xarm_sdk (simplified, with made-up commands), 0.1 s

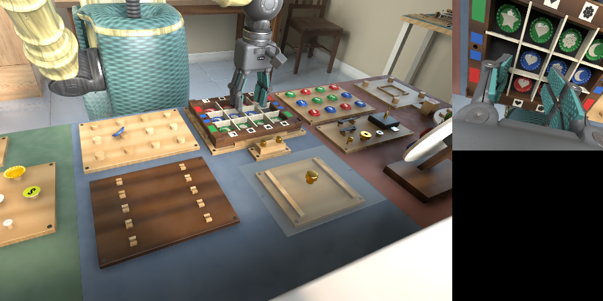R 486 190 42, 0 0 -100, 1 -100 0, 58. Camera 1049 -156 381, -70 37 -61, 41 91 7
arm.set_servo_cartesian([485.5, 189.7, 42.0, 179.9, 0.0, 0.4])
arm.set_gripper_position(439)

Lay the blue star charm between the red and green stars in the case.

arm.set_servo_cartesian([485.4, 179.3, 56.5, 180.3, -0.7, 1.1])
